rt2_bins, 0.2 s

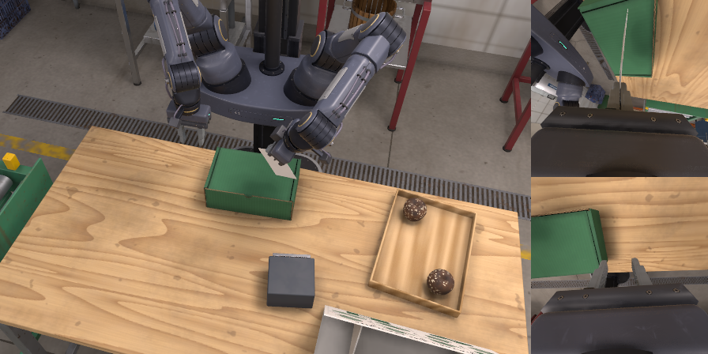R 428 -152 186, 0 0 -100, -1 -100 0, 44. L 481 86 251, -36 -50 -78, 92 -34 -20, 0. Base. Camera 1391 217 1246, -63 -10 -77, -18 98 2

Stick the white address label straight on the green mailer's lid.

0 129 148 125 128 128 129 154 116 121 124 108 162 163 255 128 128 128
